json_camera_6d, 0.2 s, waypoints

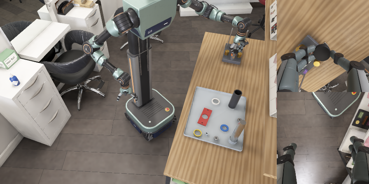R -84 58 1673, 6 64 76, 100 -1 -7, 126, tips 0 -75 146, 12 74 147, -12 74 147. L 750 -319 1675, 8 65 76, -94 31 -17, 31, tips 0 24 145, 12 -25 146, -12 -24 146. Base. Camera 2129, -6 -64 -77
{"right": {"position": [-0.084, 0.058, 1.673], "rotation": [0.038, -0.767, 0.640, 0.997, -0.009, -0.070], "gripper": 0.126, "thumb": [0.000, -0.075, 0.146], "index": [0.012, 0.074, 0.147], "middle": [-0.012, 0.074, 0.147]}, "left": {"position": [0.750, -0.319, 1.675], "rotation": [0.341, 0.699, -0.629, -0.937, 0.307, -0.167], "gripper": 0.031, "thumb": [0.000, 0.024, 0.145], "index": [0.012, -0.025, 0.146], "middle": [-0.012, -0.024, 0.146]}, "base": [0.000, 0.000, 0.000]}

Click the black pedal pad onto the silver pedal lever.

{"right": {"position": [-0.085, 0.058, 1.673], "rotation": [0.038, -0.768, 0.640, 0.997, -0.009, -0.071], "gripper": 0.126, "thumb": [0.000, -0.075, 0.146], "index": [0.012, 0.074, 0.147], "middle": [-0.012, 0.074, 0.147]}, "left": {"position": [0.748, -0.313, 1.682], "rotation": [0.120, 0.737, -0.665, -0.990, 0.143, -0.020], "gripper": 0.017, "thumb": [0.000, 0.005, 0.137], "index": [0.012, -0.008, 0.141], "middle": [-0.012, -0.009, 0.141]}, "base": [0.000, 0.000, 0.000]}
